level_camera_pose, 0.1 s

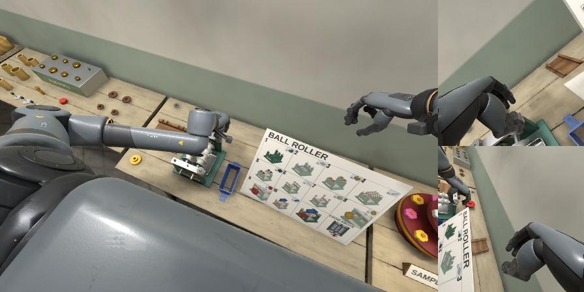R 374 399 292, 1 100 0, -29 0 96, 21, tips 17 28 123, 25 66 125, 6 65 125, -13 40 67. L 7 603 403, 0 100 1, -42 0 -91, 36, tips 21 -17 124, 26 -71 125, 6 -69 124, -13 -40 67. Base. Head 22 60. Camera 1548, 0 87 50, 100 0 0
R593600323501600500471500596021t500500500i500500500m500500500r500500500 L502651351500600501458500409036t500500500i500500500m500500500r500500500 B500500500 E500500

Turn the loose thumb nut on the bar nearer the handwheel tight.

L497651354500600501458501409031t496494499m500499500
